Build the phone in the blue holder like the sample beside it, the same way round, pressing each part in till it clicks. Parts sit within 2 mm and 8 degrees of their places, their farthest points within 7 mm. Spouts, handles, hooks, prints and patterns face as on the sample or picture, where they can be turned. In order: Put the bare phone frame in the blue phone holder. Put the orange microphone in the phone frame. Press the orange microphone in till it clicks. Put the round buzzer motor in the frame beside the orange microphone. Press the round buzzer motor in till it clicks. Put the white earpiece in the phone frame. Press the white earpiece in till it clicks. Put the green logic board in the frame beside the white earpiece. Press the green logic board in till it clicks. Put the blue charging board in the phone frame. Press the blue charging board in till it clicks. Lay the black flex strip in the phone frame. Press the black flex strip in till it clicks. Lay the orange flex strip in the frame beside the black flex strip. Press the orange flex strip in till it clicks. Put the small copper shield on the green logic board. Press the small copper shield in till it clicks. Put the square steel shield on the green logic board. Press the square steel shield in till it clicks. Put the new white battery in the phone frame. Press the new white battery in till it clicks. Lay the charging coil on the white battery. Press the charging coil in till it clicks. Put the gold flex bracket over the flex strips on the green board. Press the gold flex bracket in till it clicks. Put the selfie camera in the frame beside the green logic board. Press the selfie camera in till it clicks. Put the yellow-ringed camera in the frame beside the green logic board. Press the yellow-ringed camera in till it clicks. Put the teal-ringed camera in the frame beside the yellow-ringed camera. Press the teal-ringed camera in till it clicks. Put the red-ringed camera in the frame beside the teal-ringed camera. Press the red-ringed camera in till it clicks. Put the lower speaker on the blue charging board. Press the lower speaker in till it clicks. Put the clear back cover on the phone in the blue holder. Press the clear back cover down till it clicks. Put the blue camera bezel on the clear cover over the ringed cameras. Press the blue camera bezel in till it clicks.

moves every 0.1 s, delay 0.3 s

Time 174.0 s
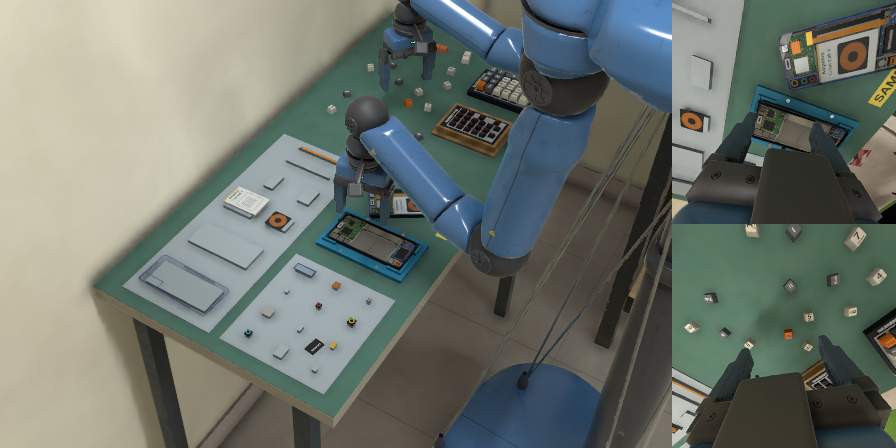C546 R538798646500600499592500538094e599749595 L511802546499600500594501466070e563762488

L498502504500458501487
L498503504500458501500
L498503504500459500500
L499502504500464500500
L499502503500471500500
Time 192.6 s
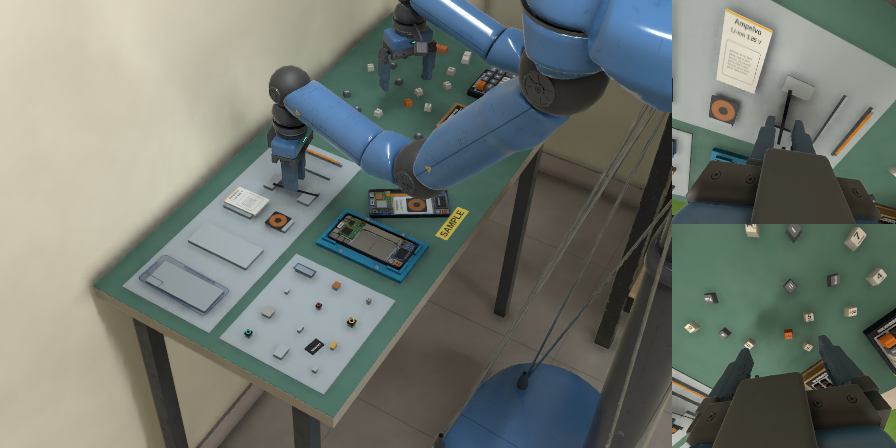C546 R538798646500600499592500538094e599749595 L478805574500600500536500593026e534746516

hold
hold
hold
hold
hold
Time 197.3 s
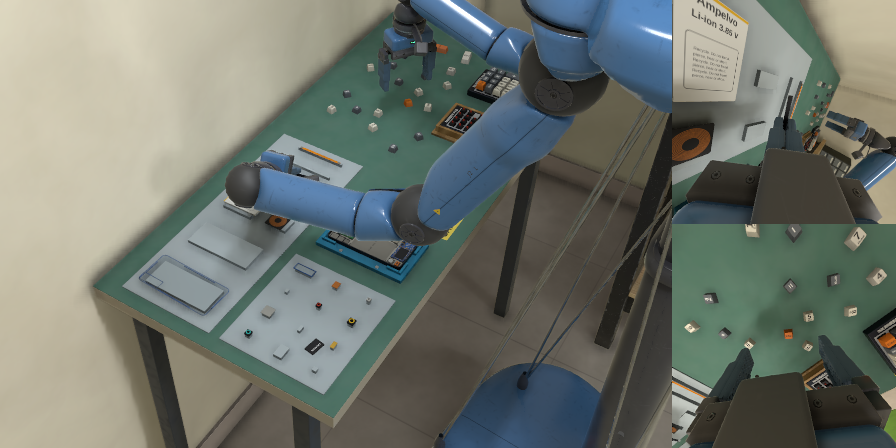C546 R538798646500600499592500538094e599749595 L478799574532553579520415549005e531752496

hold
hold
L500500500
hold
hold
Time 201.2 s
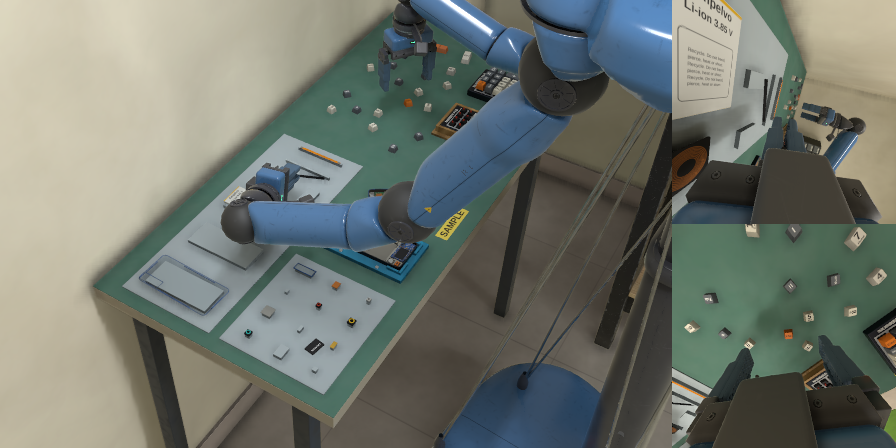C546 R538798646500600499592500538094e599749595 L478798574535529589511404527009e527750495

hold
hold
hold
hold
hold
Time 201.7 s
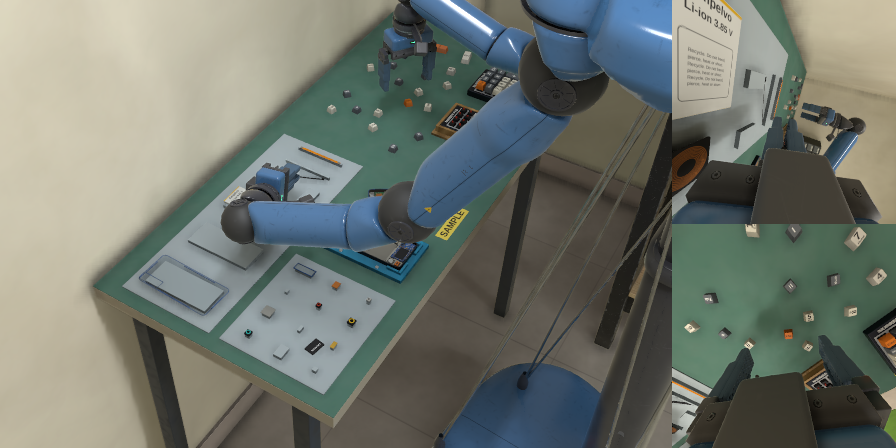C546 R538798646500600499592500538094e599749595 L478798574535529589511404527009e527750495

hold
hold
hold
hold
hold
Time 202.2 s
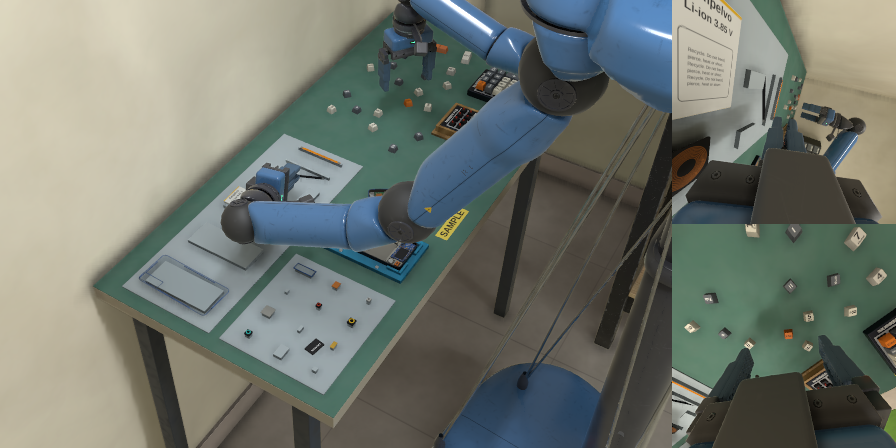C546 R538798646500600499592500538094e599749595 L478798574535529589511404527009e527750495

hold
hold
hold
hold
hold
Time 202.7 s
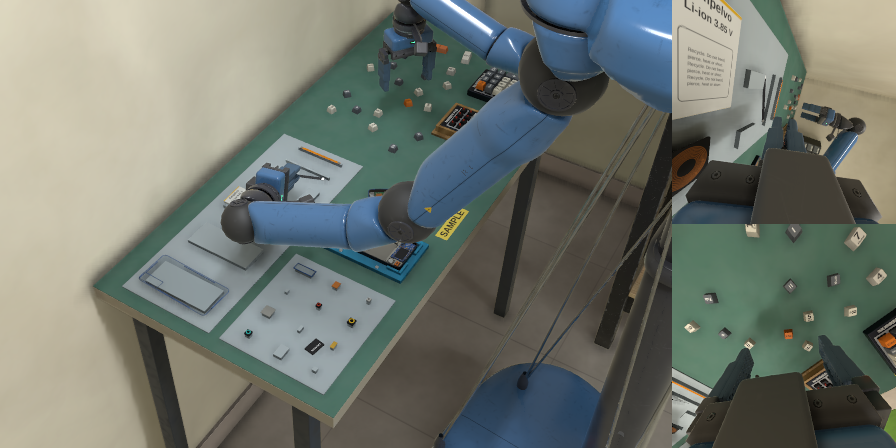C546 R538798646500600499592500538094e599749595 L478798574535529589511404527009e527750495

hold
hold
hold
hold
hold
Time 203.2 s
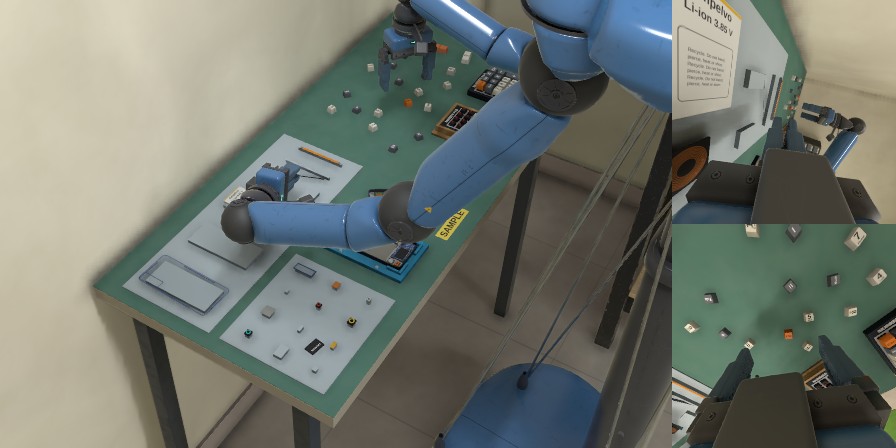C546 R538798646500600499592500538094e599749595 L478798574535529589511404527009e527750495

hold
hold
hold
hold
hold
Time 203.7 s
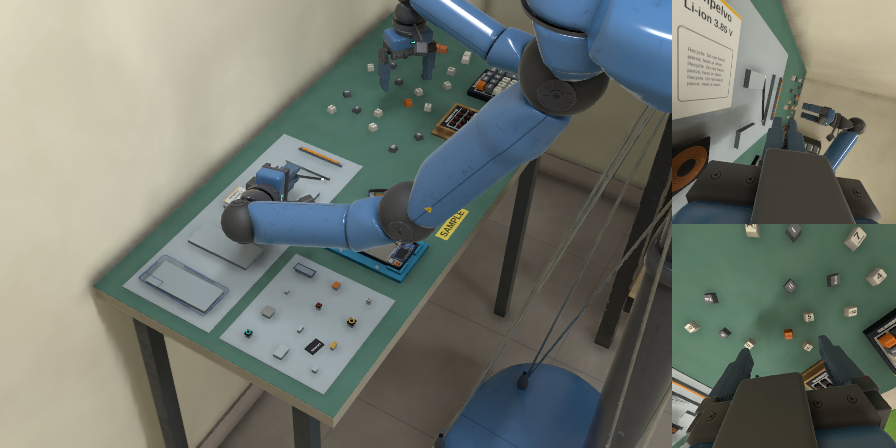C546 R538798646500600499592500538094e599749595 L478798574535529589511404527009e527750495

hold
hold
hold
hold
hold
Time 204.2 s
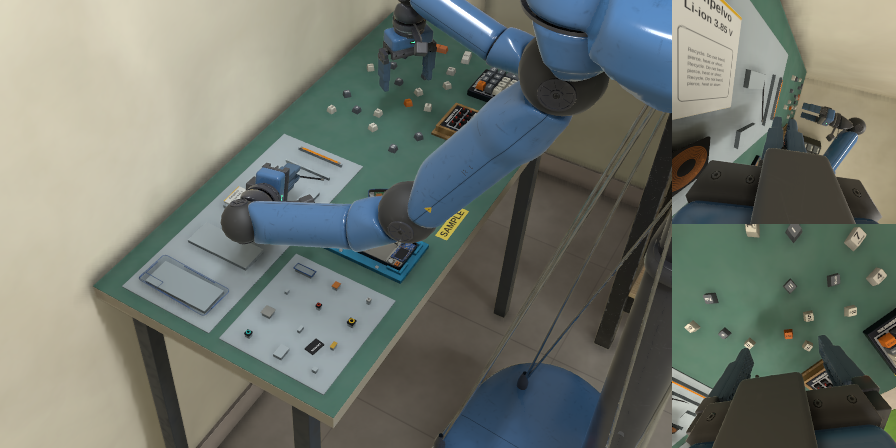C546 R538798646500600499592500538094e599749595 L478798574535529589511404527009e527750495

L501499501496500502500
L501500503491499503505
L502501506484498505500
L503502508477498508518
L503502510472497510500
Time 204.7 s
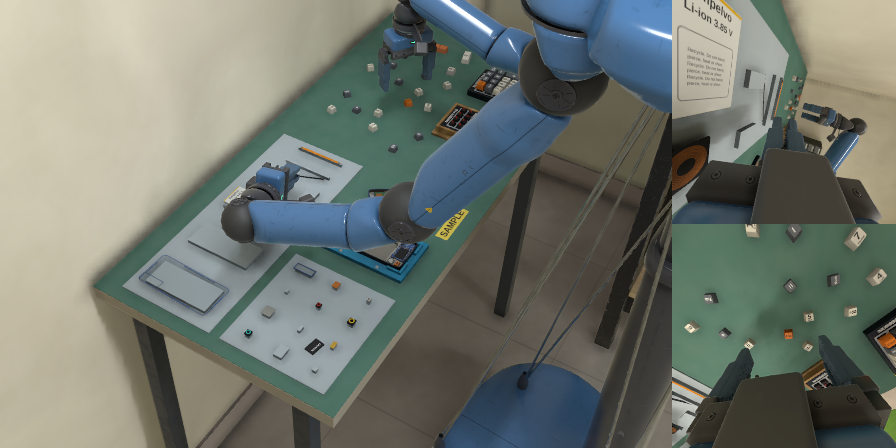C546 R538798646500600499592500538094e599749595 L478797574535532588512405530009e528751495

L503504511468496510500
L502507511465496510500
L501509511465496510500
L502510510467496509500
L502510509470496508500
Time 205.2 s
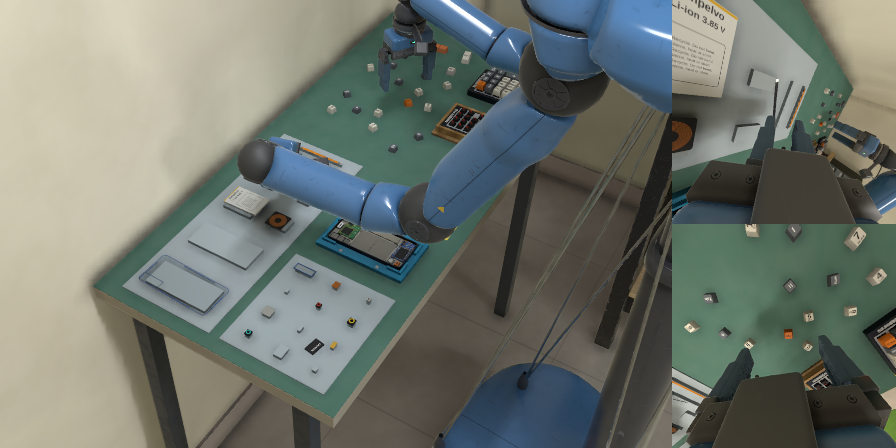C546 R538797646500600499592500538094e599749595 L480799579522572565523431569027e535753500

L502509508474497507500
L502507506479498505500
L501505503487498503500
L500503501493499502500
L500501500
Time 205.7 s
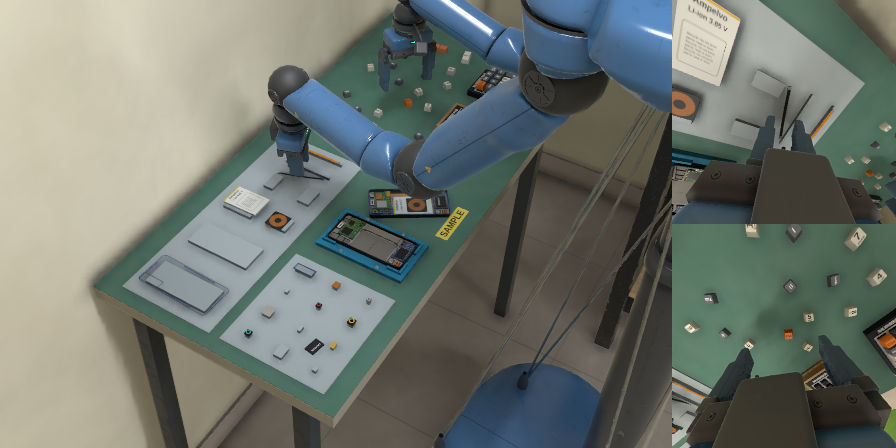C546 R538798646500600499592500538094e599749595 L481804584504599514524486596027e533745518

hold
hold
hold
hold
hold
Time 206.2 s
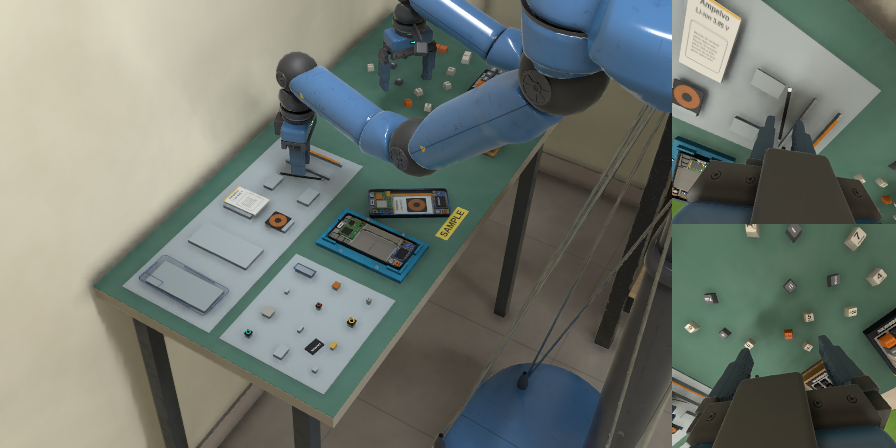C546 R538798646500600499592500538094e599749595 L481806585500600500523500597027e532741524

hold
hold
hold
hold
hold
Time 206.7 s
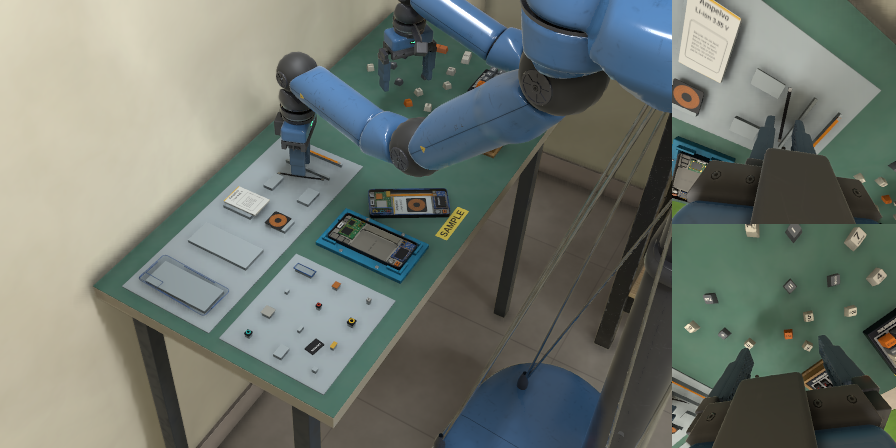C546 R538798646500600499592500538094e599749595 L481806585500600500523500597027e532741524

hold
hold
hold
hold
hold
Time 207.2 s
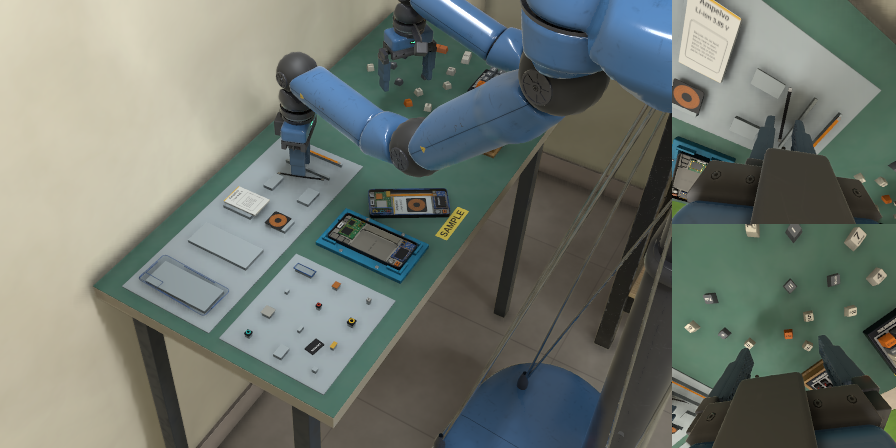C546 R538798646500600499592500538094e599749595 L481806585500600500523500597027e532741524

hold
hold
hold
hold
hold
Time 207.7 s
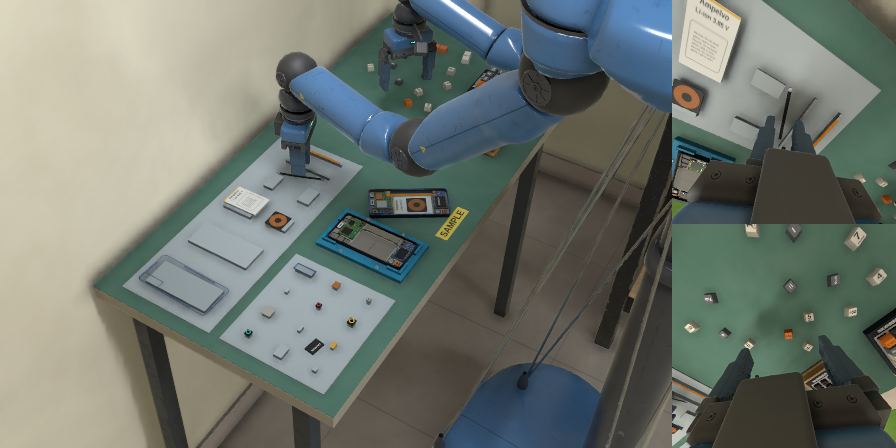C546 R538798646500600499592500538094e599749595 L481806585500600500523500597027e532741524

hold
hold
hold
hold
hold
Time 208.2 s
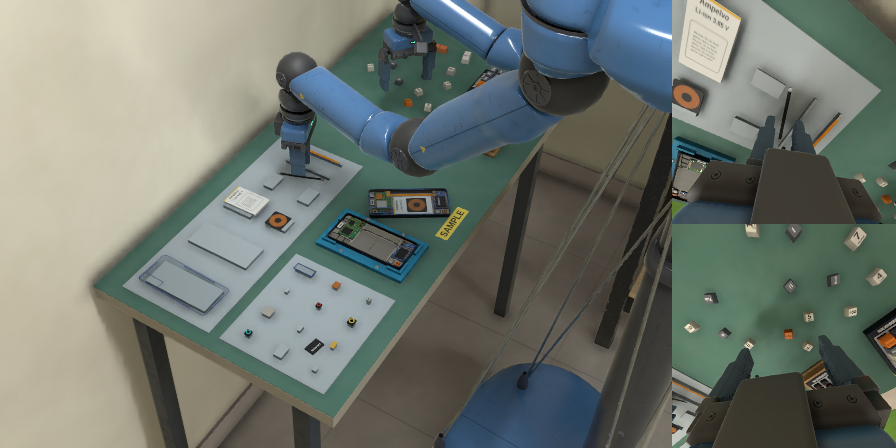C546 R538798646500600499592500538094e599749595 L481806585500600500523500597027e532741524

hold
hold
L498501500500500500483
L496504501
L497506501
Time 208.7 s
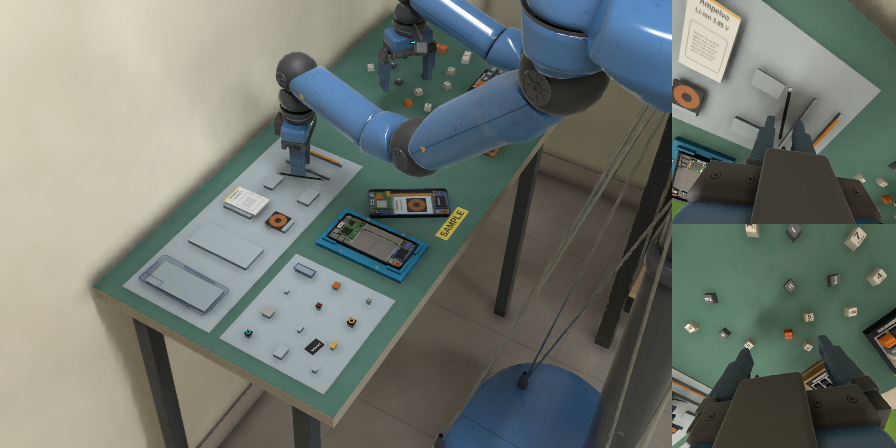C546 R538798646500600499592500538094e599749595 L481806585500600500523500597027e532741524

L499507500
L500508500
L500508500
L501506500
L501504500
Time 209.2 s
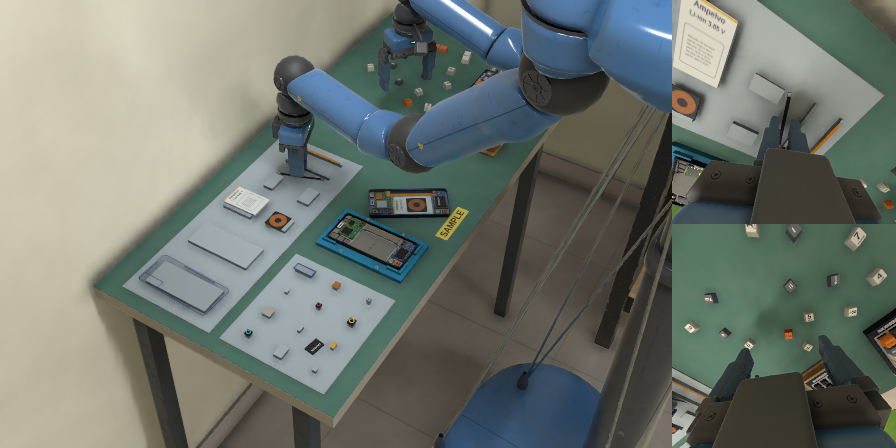C546 R538798646500600499592500538094e599749595 L480809586500600500523500597009e531740525

L500503500
hold
hold
hold
hold
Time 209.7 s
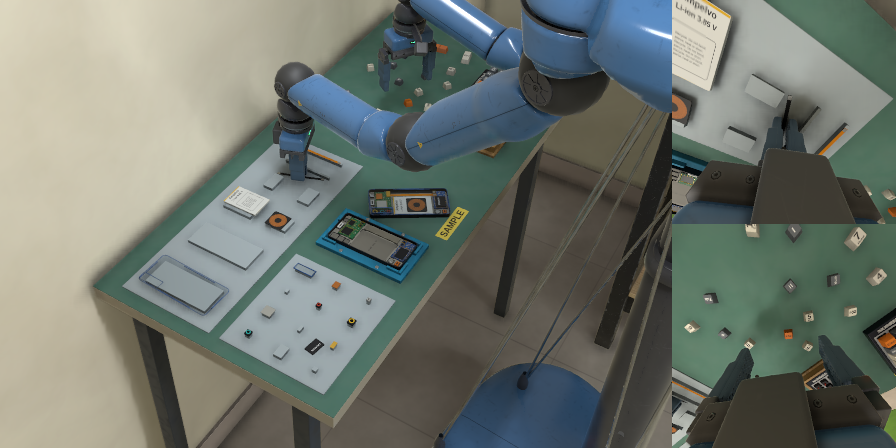C546 R538798646500600499592500538094e599749595 L480812586500600500523500597009e531739526

hold
L501501500500499500503
L501501500500499500503
L500500499500500500503
L500500500500500500503
L500500500500500500495
hold
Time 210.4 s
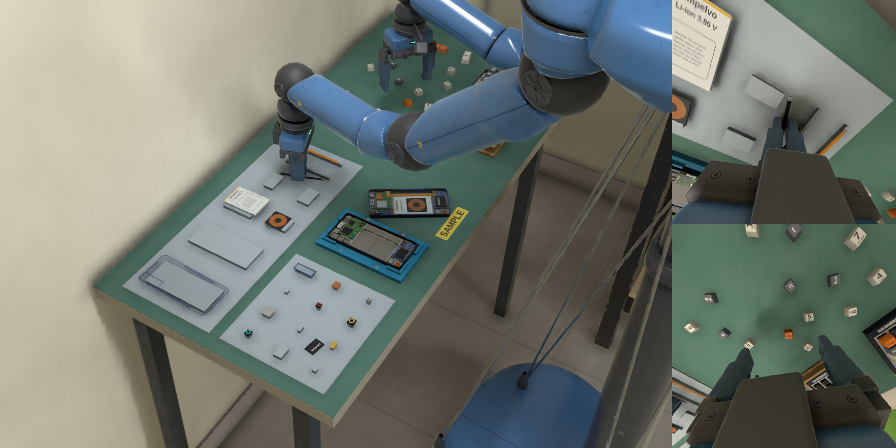C546 R538798646500600499592500538094e599749595 L480812586500600500522500598012e531739526

hold
hold
hold
hold
L500499499
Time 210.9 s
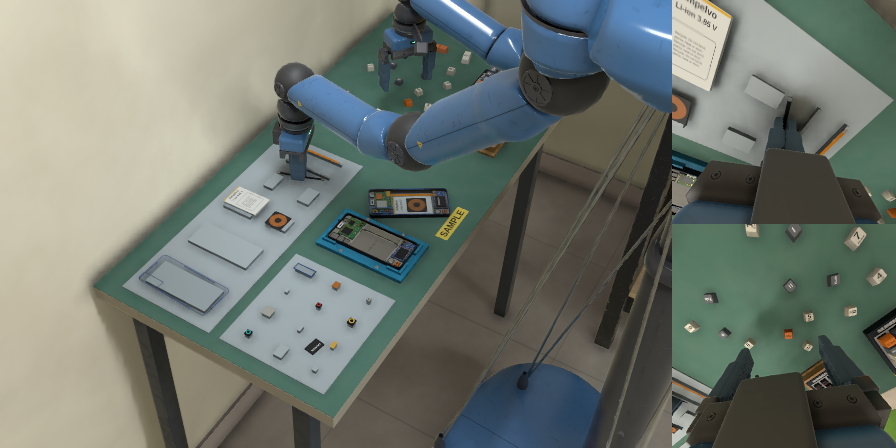C546 R538798646500600499592500538094e599749595 L480812586500600500522500598005e531739526

L500498499501500499500
L500495499502500498500
L500492498502500499500
L500491497502500499500
L500490497502500499500
L504488495502501499500
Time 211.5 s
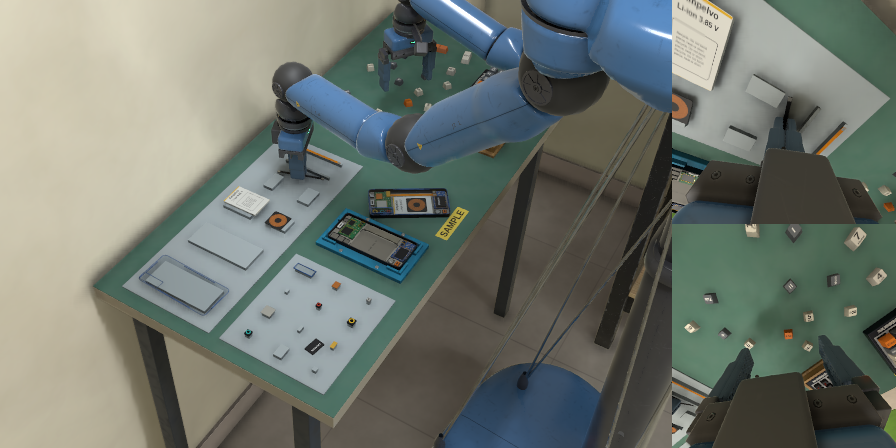C546 R538798646500600499592500538094e599749595 L480811585502600502522498598005e531740525

L510488490502502499500
L518490482502504499500
L526492474502507499500
L533496467502508499500
L537499463502509499500
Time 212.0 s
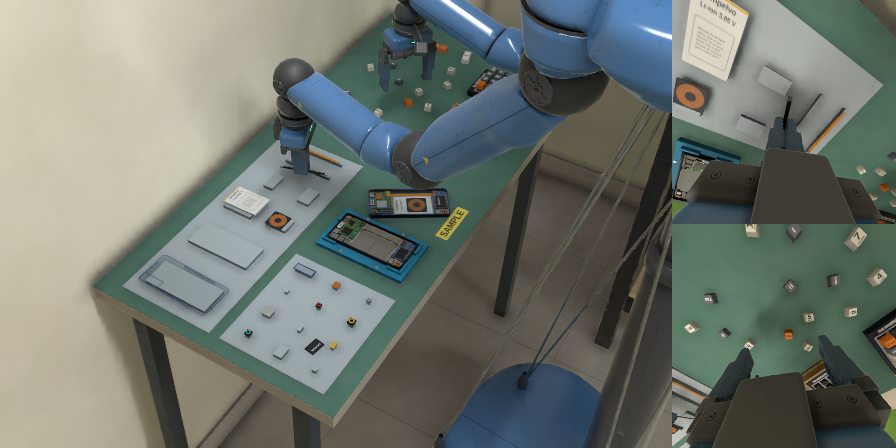C546 R538798646500600499592500538094e599749595 L483805582503600506524493597005e533744520

L539500462502510499500
L539500462502509499500
L539501461502509499500
L538501462502509499500
L533504467503508499500
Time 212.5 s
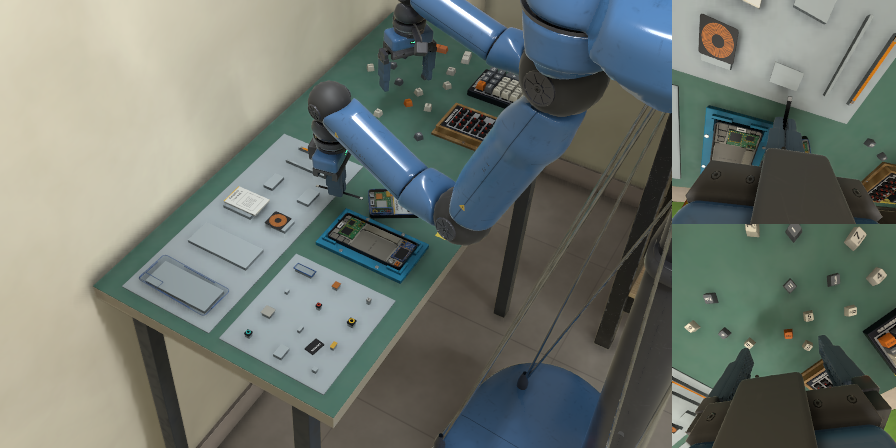C546 R538797646500600499592500538094e599749595 L501803562506599510540489591005e550758501

L526506474502507500500
L518507482501505500500
L510507490
L504508497
L501507500
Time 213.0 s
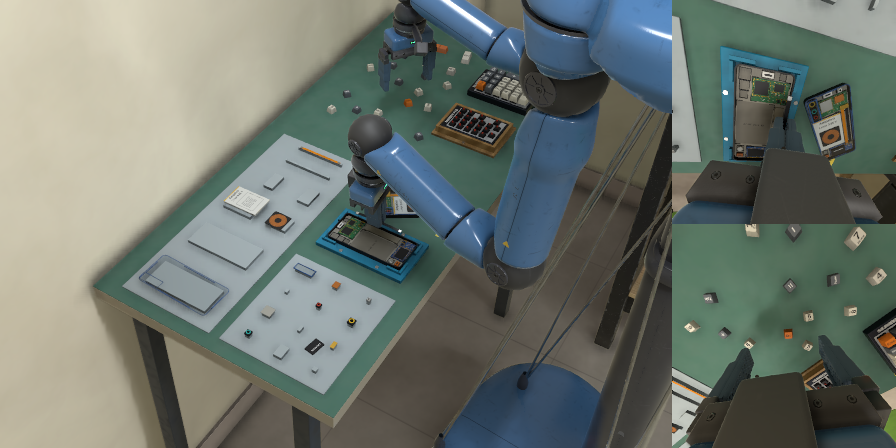C546 R538797645500600499592500538094e599749595 L519805544508599513553485583005e568763482

L500504500
hold
hold
hold
hold
